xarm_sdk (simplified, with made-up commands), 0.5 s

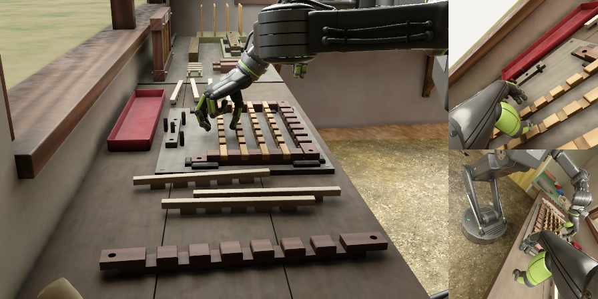R 441 -386 83, 0 0 -100, -35 94 0, 43, tips 15 18 124, 24 75 125, 7 76 125, -10 40 66, -21 39 59. L 553 -2 30, 4 -1 -100, -95 -32 -3, 42, tips 15 -19 124, 24 -77 126, 5 -77 125, -10 -41 59, -22 -40 54. Base. Camera 220 1016 378, 28 -89 -36, -95 -30 -1
right.set_servo_cartesian([440.7, -385.8, 83.1, -179.8, -0.1, -159.8])
right.set_gripper_position(377)
right.move_thumb(14.8, 18.0, 124.3)
right.move_index(23.8, 75.4, 125.2)
right.move_middle(6.5, 75.7, 125.1)
right.move_ring(-9.8, 40.1, 65.9)
right.move_little(-21.0, 38.8, 59.3)
left.set_servo_cartesian([553.4, -1.9, 29.6, -178.1, -1.2, -71.4])
left.set_gripper_position(375)
left.move_thumb(15.1, -19.3, 124.0)
left.move_index(23.9, -76.7, 125.6)
left.move_middle(4.6, -76.6, 125.3)
left.move_ring(-10.0, -40.7, 59.4)
left.move_little(-22.0, -40.5, 54.2)
base.move(0.0, 0.0, 0.0)

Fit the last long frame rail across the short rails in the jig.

right.set_servo_cartesian([440.7, -385.9, 83.0, -179.8, -0.2, -159.8])
right.set_gripper_position(380)
right.move_thumb(14.8, 17.6, 124.4)
right.move_middle(6.5, 75.5, 125.1)
right.move_ring(-9.8, 40.2, 65.8)
right.move_little(-20.7, 38.8, 59.3)
left.set_servo_cartesian([530.4, 52.4, 76.8, -178.4, -0.7, -81.3])
left.set_gripper_position(433)
left.move_thumb(15.0, -14.9, 124.3)
left.move_index(24.0, -78.3, 125.5)
left.move_middle(5.4, -79.0, 125.7)
left.move_ring(-10.2, -42.1, 64.3)
left.move_little(-20.9, -39.7, 58.3)
base.move(0.1, 0.0, 0.0)
